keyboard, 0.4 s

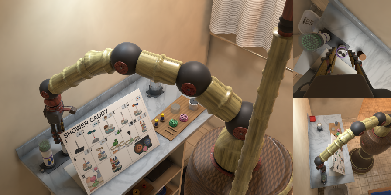R -376 1248 1101, 1 100 0, 6 0 100, 44. Base. Camera 1370, 0 68 74, 100 -1 0

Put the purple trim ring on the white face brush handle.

> d6 s2 l3 x1
